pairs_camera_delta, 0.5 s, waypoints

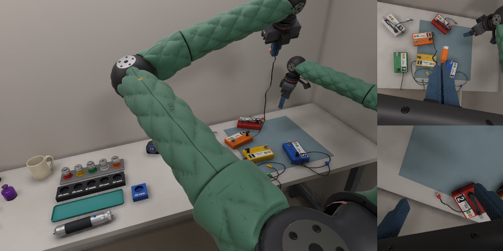R 507 -130 1393, -6 77 63, -56 50 -66, 102. L 308 -264 940, 7 47 88, 98 -21 3, 1. Camera 845, -8 -84 -54

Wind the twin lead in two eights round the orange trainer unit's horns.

R: position x=-66 y=+26 z=-8 rotation rx=-3.5 ry=-18.3 rz=-9.9 | L: position x=-34 y=+46 z=-31 rotation rx=-0.5 ry=+1.5 rz=+0.2 grip=-1
